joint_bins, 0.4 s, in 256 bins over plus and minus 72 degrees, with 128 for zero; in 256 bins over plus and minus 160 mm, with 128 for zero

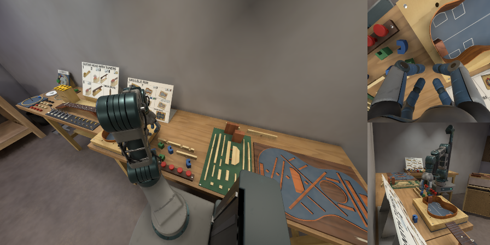R joints 31 24 -5 125 6 55 16, 355 -346 121, 0 -10 -99, 24 -97 10, 34, tips 0 -26 157, 26 0 158, 0 27 157, -26 0 158. Torso joints 576. Base. Head -69 43. Camera -31 85 694, 26 -68 -68, -94 -35 0

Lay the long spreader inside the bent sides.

155 127 128 135 120 127 69 51 128 128 128 128 128 128 128 127 128 128 128 128 128 128 128 128 128 128
